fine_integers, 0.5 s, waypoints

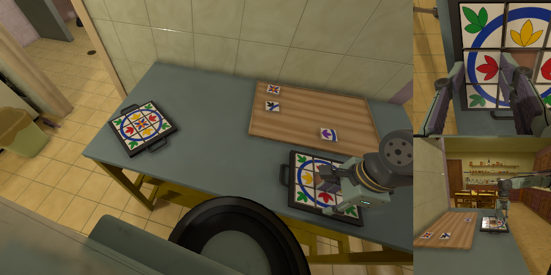R 462 -226 36, 0 0 -100, 100 6 0, 47. Base. Head 20 55. Camera 224 25 511, 54 20 -82, 35 -94 0
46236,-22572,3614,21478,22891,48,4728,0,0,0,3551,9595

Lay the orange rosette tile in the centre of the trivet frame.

46236,-22572,3314,21471,22880,47,5846,-5,-6,-2,3554,9592
